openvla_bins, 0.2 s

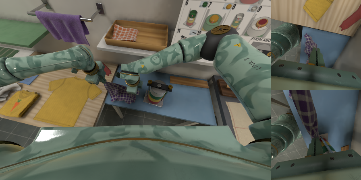R 3 -1 563, 12 34 93, 21 -93 31, 2. L -189 -53 541, 11 35 93, 21 -92 32, 2. Base. Camera 663, 0 -48 -88

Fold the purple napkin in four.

129 125 139 132 132 126 0 130 125 138 133 130 127 0 128 128 128
